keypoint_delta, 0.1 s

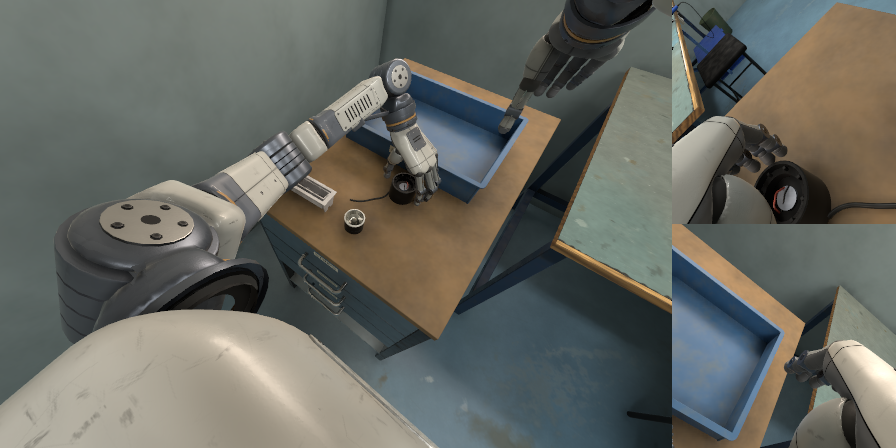R 273 247 351, 0 100 0, 63 0 78, 96, tips 15 -12 123, 21 106 124, 4 106 125, -13 107 122, -28 104 102. L 154 478 382, 0 100 0, -65 0 76, 83, tips 15 2 124, 21 -96 126, 4 -96 126, -13 -96 122, -27 -97 106. Camera 514, 0 86 51, 100 0 0

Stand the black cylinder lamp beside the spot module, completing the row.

L500502499500500502500500502t500500500i500500500m500500500r500500500l500500500
